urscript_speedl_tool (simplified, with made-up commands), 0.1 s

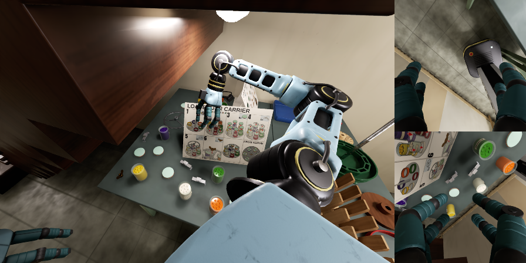R 30 370 411, -26 92 -29, 36 -18 -91, 36, tips 19 -26 131, 19 26 131, -19 26 131, -19 -26 131. L -350 383 0, 0 100 0, 89 0 45, 112, tips 19 66 131, 19 -66 131, -19 -66 131, -19 66 131. Base. Head -47 46. Camera 650, 0 72 69, 100 0 0

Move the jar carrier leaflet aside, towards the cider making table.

right: speedl(in_tool([0.108, 0.051, -0.080, -0.03, 0.12, 0.23]), a=5)
right: rq_move(173)
right: set_thumb([0.000, 0.000, 0.000])
right: set_index([0.000, 0.000, 0.000])
right: set_middle([0.000, 0.000, 0.000])
right: set_ring([0.000, 0.000, 0.000])
left: speedl(in_tool([0.000, 0.000, 0.000, 0.00, 0.00, 0.00]), a=5)
left: rq_move(0)
left: set_thumb([0.000, 0.000, 0.000])
left: set_index([0.000, 0.000, 0.000])
left: set_middle([0.000, 0.000, 0.000])
left: set_ring([0.000, 0.000, 0.000])
set_base([0.000, 0.000, 0.00])
set_head([0.00, 0.00])
